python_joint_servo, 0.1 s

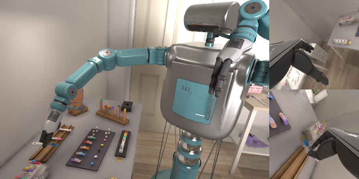R joints 92 43 -110 58 102 -26 -36, 674 -369 76, 23 -27 -94, 76 65 0, 0, tips 15 37 124, 16 59 125, 7 44 64. L joints 113 39 -61 130 86 -112 86, 385 140 393, 0 0 -100, -100 0 0, 96, tips 15 12 123, 21 -106 124, 4 -106 125. Torso joints 302. Base. Camera 900 227 532, -74 -57 -35, -63 77 7
right.servo_j([1.603, 0.757, -1.928, 1.014, 1.788, -0.452, -0.626])
right.gripper.move(0.000)
right.move_thumb(0.015, 0.037, 0.124)
right.move_index(0.016, 0.059, 0.125)
right.move_middle(0.007, 0.044, 0.064)
left.servo_j([1.965, 0.681, -1.068, 2.268, 1.501, -1.952, 1.500])
left.gripper.move(0.096)
left.move_thumb(0.015, 0.012, 0.123)
left.move_index(0.021, -0.106, 0.124)
left.move_middle(0.004, -0.106, 0.125)
torso.move(0.302)
base.move(0.000, 0.000, 0.000)

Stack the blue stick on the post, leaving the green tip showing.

right.servo_j([1.605, 0.858, -1.883, 1.197, 1.801, -0.474, -0.755])
right.move_thumb(0.016, 0.045, 0.122)
right.move_index(0.017, 0.052, 0.123)
right.move_middle(0.007, 0.045, 0.063)
